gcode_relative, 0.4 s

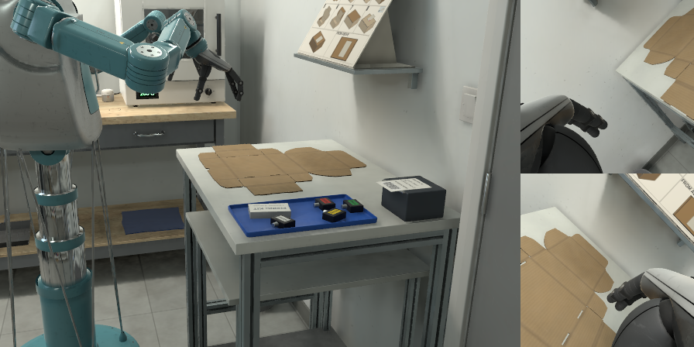R 481 -118 1165, -1 -1 -100, 100 4 -1, 96, tips 15 -12 123, 21 106 124, 4 106 125. L 439 369 1151, 0 0 -100, -100 0 0, 96, tips 15 12 123, 21 -106 124, 4 -106 125. Base. Camera 245 -1696 1442, 21 93 -30, 98 -22 1

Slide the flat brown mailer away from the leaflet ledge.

T1 G91 G1 X74.1 Y-44.5 Z6.3 A-0.9 B0.9 C7.4 S96.0
